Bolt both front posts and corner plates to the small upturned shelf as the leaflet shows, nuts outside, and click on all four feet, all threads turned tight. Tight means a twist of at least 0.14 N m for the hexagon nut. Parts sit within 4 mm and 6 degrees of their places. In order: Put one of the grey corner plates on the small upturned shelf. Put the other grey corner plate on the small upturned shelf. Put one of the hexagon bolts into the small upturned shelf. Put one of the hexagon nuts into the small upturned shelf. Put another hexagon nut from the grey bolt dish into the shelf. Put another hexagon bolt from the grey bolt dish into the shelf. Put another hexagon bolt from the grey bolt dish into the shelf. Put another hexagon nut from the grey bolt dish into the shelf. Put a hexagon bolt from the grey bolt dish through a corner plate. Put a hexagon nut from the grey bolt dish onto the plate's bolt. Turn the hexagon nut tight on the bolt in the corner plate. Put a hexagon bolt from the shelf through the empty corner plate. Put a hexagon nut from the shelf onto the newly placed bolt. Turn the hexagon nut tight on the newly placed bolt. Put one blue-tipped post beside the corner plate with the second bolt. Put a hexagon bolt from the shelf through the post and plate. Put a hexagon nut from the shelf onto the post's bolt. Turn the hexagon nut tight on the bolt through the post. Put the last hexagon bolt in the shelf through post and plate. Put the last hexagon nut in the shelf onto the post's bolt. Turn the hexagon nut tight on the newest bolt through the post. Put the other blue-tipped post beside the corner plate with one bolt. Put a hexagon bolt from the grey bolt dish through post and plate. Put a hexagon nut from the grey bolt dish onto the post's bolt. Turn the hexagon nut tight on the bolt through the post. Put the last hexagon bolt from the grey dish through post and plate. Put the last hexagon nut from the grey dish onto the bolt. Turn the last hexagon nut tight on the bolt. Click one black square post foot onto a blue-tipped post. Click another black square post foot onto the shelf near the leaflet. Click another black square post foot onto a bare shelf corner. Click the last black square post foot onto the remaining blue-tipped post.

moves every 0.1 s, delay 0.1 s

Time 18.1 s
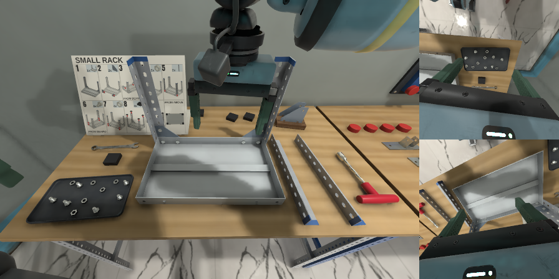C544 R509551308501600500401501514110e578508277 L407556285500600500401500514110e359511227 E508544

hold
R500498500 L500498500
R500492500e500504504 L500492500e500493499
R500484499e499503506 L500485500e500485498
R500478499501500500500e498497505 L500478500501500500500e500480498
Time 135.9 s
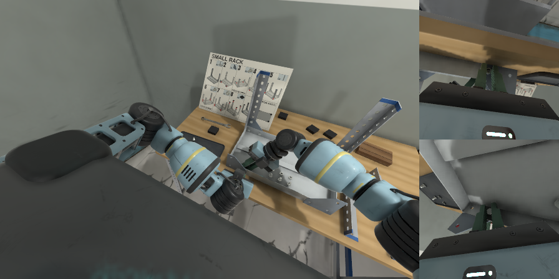C549 R534640333444582504574553459012e591577260 L532643327538565566413500549012e453577330 E528549

L502500503494499489500e485500501
L501500503498499497500
L500500503503500507500
L500501503507500512500
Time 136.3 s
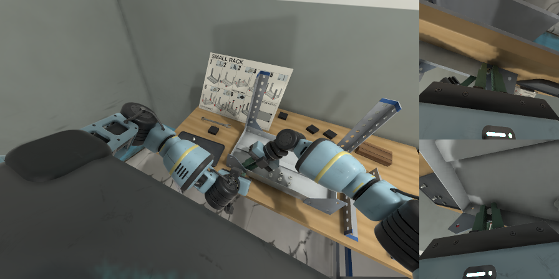C549 R534640333444582504574553459012e591577260 L532643327543565562413510549012e448577331 E528549

L500501503507500512500
L500501502507500512500
L500500502507500511500e521497498
L500500502504500507500
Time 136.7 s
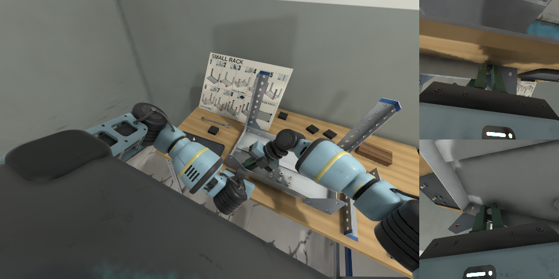C549 R534640333444583504574553459012e591577260 L532643327531565569413489549012e456577330 E528549

hold
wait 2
L500501501
L499501499
L498501498
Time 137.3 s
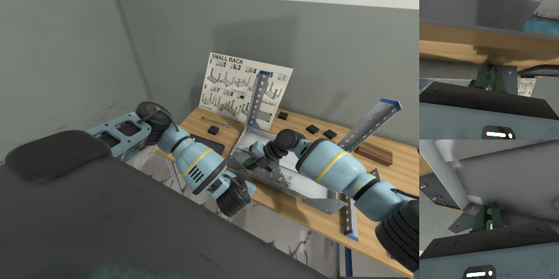C549 R534640333444582504574553459012e591577260 L531642327528565571414485549012e459576329 E528549

L498501497
L498501497
L498501497500500501500
hold
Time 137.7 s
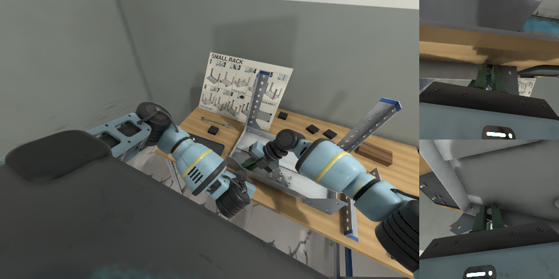C549 R534640332443582504574553459012e591577259 L531642327529564571414485548012e459576329 E528549

hold
L499501499
L499501500499500500510
L499501500500500500506
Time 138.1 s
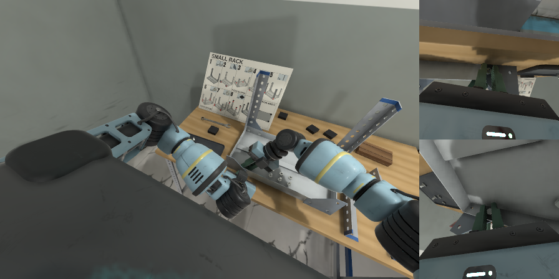C549 R534640332443582504574553459012e591577259 L531642327528564571414484548012e459576329 E528549

L500500500500500500500
hold
L501499500499500501500
L500500500493499504500
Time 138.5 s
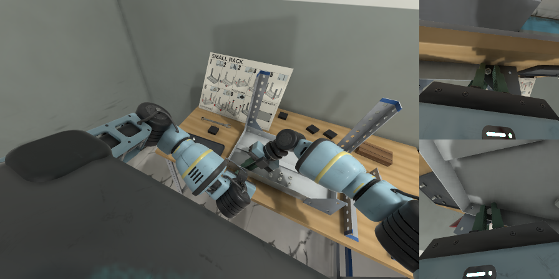C549 R534640332443582504574553459012e591577259 L531642327528564571414484548018e459576329 E528549

L499500500488498506500
L499499499485497508500e499489504
L500499498484497509500
L501498498484497509500
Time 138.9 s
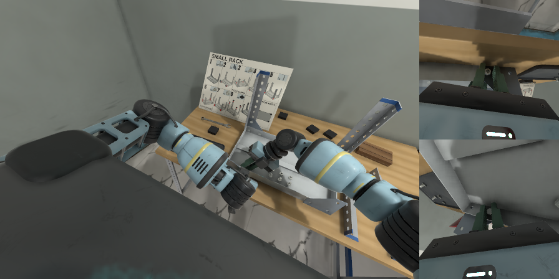C549 R534640332443582504574553459012e591577260 L531643327520576561414484548018e458573330 E528549

L499499498485498508500
L499499499491499505500
hold
hold
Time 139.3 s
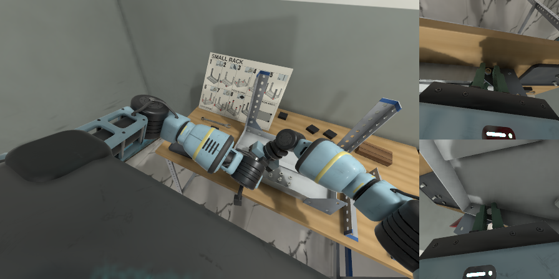C549 R534640332443582504574553459012e591577260 L531642326509589545414484548018e459571331 E528549

hold
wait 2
L500500499
hold
hold
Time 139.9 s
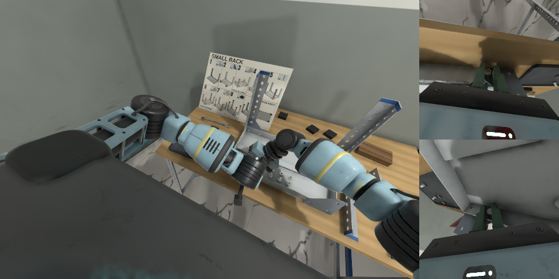C549 R534640332443582504574553459012e591577260 L531642326509589545414484548018e459571331 E528549

hold
L501499501500500499500
L501499503500500500482
L500500502504500507500e516495497
L500500501508500515500
L499501501511500521500
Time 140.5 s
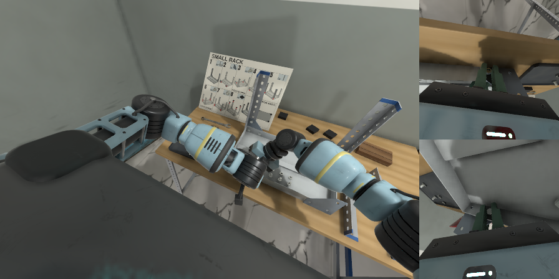C549 R534640332443582504574553459012e591577260 L531642326506588547415480548012e461570331 E528549

L499501501512500522500
L500500501508500514500
L500500501502500503510
L500501501492500486506
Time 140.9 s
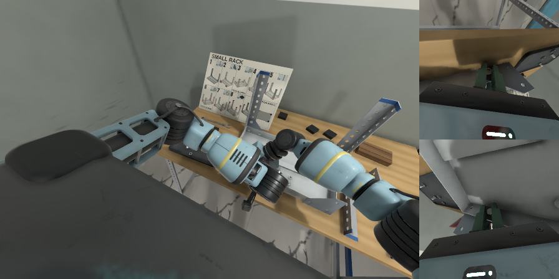C549 R534640333444582504574553459012e591577260 L531642327483578560424451542012e476570325 E528549

L501501500484500471500e445499521
L501500500479500461500
L502499499477500457500e412509512
L502498500477500457500
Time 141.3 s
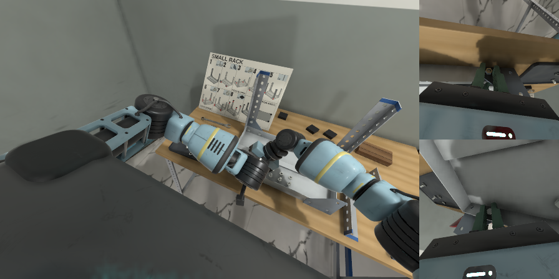C549 R534640332443582504574553459012e591577260 L531642327512589543413489548018e457571332 E528549

L502497500478500460500
L500497500485501472500
L499497500494501487500
hold
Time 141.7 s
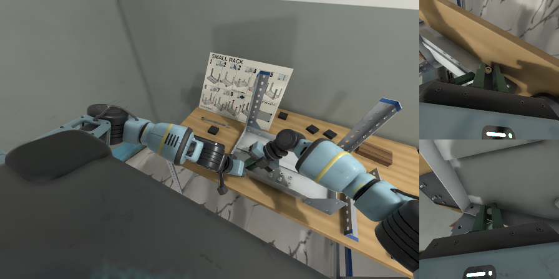C549 R534640332443582504574553459012e591577259 L532642326558579517423547543018e427577330 E528549

hold
hold
L499502500508500515482e526491508
L499504499516500530500
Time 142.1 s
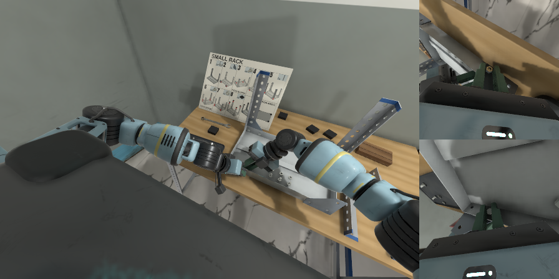C549 R534640332443582504574553459012e591577260 L532642326561578516425550543018e425577329 E528549

L499503499521500539500e576484509
L498503500523500543500
L497502500523500543500
L497502500521500540500e578495478
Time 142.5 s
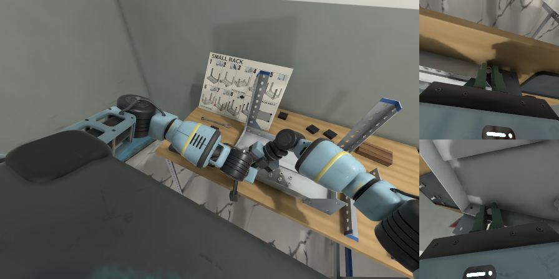C549 R534640332444583503575552459012e591577260 L531642326516590541413494548012e454571332 E528549

L498501500514501527500
L498501499505501511510
L498502499495501492506
L500502499486500475500
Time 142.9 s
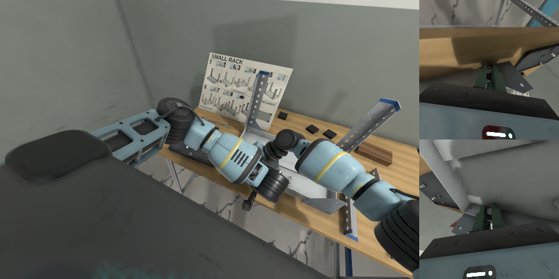C549 R534640333443582504574553459012e591577260 L531641327483578560424451542014e476570325 E528549

L501501500480500464500e429502521
L502500500477500458500
L502499499476500457500
L502498499478500459500e421515493
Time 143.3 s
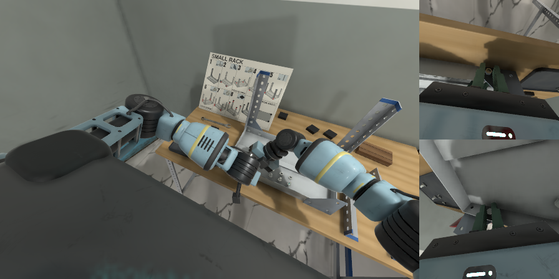C549 R534640332443582504574553459012e591577260 L531643326523590537413502549018e450572332 E528549

L501498499483500468500
L500498500491500483500
L500500500501500501482
L500501500511500520500
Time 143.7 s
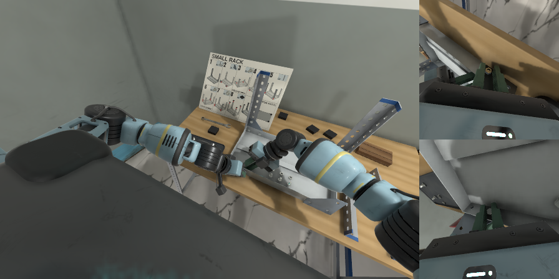C549 R534640332444582504574553459012e591577260 L532642326560578516424550542018e426577330 E528549

L500502500518501533500e562485511
L499502500522501541500
L498502501524500543500e589486495
L498501501523500541500
